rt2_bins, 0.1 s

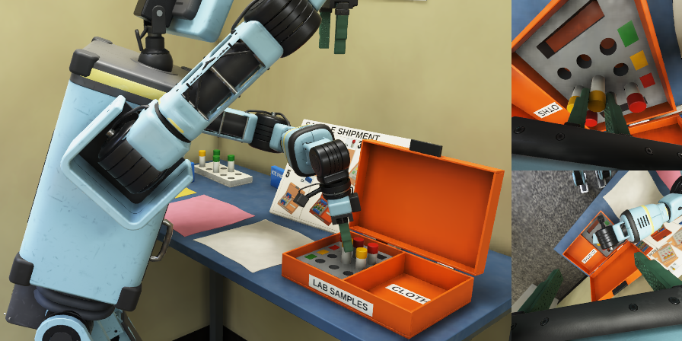R 430 -45 534, 0 0 -100, 0 100 0, 110. L 499 -20 86, 25 -5 -97, 21 98 1, 24. Base. Camera 93 -1263 636, 15 95 -28, 99 -15 2

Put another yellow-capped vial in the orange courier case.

0 128 128 128 128 128 128 0 128 128 125 128 128 128 224 128 128 128
